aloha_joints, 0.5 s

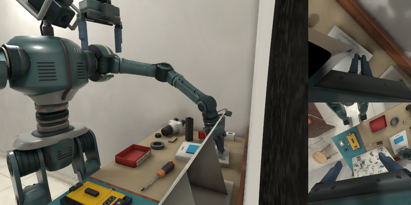R joints 123 12 -83 91 -56 102 -96, 351 13 482, 0 0 -100, 0 100 0, 110. L joints 79 47 -107 64 75 -55 69, 584 425 68, 25 21 -95, 67 -74 1, 9. Torso joints 493. Base. Camera 829 -347 418, -61 77 -18, 79 62 -2
[1.374, 0.821, -1.870, 1.122, 1.301, -0.964, 1.213, 0.09, 2.154, 0.212, -1.451, 1.583, -0.984, 1.780, -1.670, 1.00, 0.493, 0.000, 0.000, 0.000]

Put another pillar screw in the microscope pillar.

[1.380, 0.793, -1.915, 1.096, 1.306, -0.949, 1.227, 0.00, 2.154, 0.212, -1.450, 1.581, -0.984, 1.782, -1.671, 1.00, 0.492, 0.000, 0.000, 0.000]
